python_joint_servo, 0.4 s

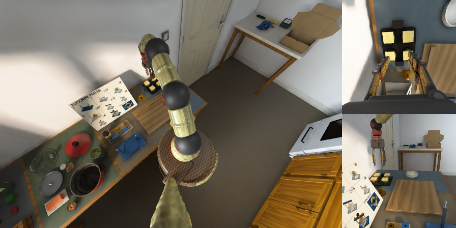R joints 27 46 23 57 1 54 -112, 703 -337 160, 0 1 -100, -100 9 0, 59. Torso joints 375. Base. Camera 22 140 986, 28 -33 -90, -75 -66 0
arm.servo_j([0.469, 0.796, 0.397, 0.991, 0.012, 0.950, -1.957])
arm.gripper.move(0.059)
torso.move(0.375)
base.move(0.000, 0.000, 0.000)

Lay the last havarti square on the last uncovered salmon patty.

finish()
